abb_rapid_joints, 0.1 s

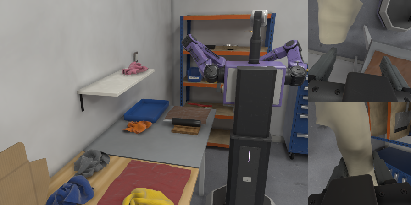R joints 120 9 59 109 -82 -71 33, 485 23 134, 50 1 -87, 87 0 50, 52. L joints 145 37 29 121 -41 -66 -21, 430 206 151, 0 0 -100, -100 -1 0, 94. Torso joints 735. Base. Camera -1637 174 732, 91 25 -32, 25 -97 -3
T_ROB_R: MoveAbsJ [120.0,8.7,58.5,109.3,-82.0,-70.7,33.1], vmax, fine, tool0;
T_ROB_R: g_MoveTo 52.0;
T_ROB_L: MoveAbsJ [145.5,37.3,29.1,120.9,-40.8,-66.3,-20.7], vmax, fine, tool0;
T_ROB_L: g_MoveTo 93.8;
Set_torso [735.2];
Set_base [0.0,0.0,0.0];

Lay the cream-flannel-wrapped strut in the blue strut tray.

T_ROB_R: MoveAbsJ [120.4,8.8,58.6,109.5,-81.9,-70.8,33.3], vmax, fine, tool0;
T_ROB_R: g_MoveTo 43.2;
T_ROB_L: MoveAbsJ [145.5,37.3,29.0,121.0,-40.8,-66.3,-20.7], vmax, fine, tool0;
Set_base [8.4,0.0,0.0];
